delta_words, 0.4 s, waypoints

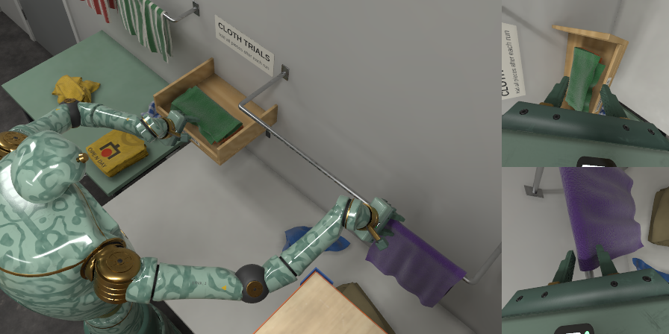R 402 1201 664, 74 64 19, -49 71 -50, 40. L -187 1317 1098, 54 65 54, -46 76 -45, 59. Base. Camera 1776, 1 81 58, 100 -1 0

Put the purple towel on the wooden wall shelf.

R near 1 tipaway 0 close 3 L right 0 B500500500
